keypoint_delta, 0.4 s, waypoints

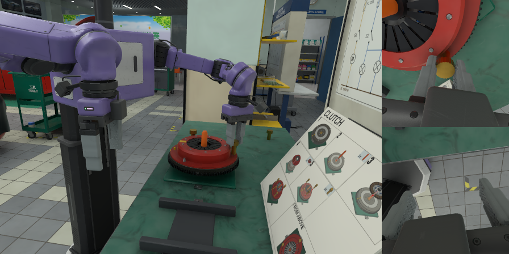R -171 215 471, 2 100 0, -10 0 -99, 94. L 157 284 757, -1 100 0, 87 1 49, 27. Base. Camera 401, 1 30 95, 100 -4 0

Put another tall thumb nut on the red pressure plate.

R501500500 L500500500518500489485500509 B500500500
